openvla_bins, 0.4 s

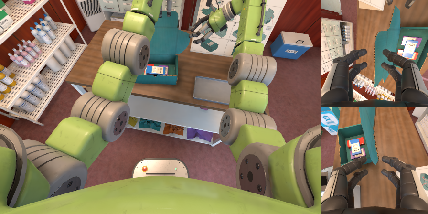R 167 -350 657, -65 18 74, 29 -85 45, 34, tips 19 -25 147, 18 25 146, -18 25 146, -18 -25 147. L 18 -426 578, 2 1 100, -4 100 -1, 36, tips 19 26 146, 18 -26 146, -18 -26 146, -18 26 146. Base. Head 0 63. Camera 626, 0 -45 -89

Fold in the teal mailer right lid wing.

107 133 152 128 128 128 68 128 128 128 128 128 128 128 128 128 128 128 128 140 125 128 129 127 129 73 128 128 128 128 128 128 128 128 128 128 128 128 128 128 128 128 128
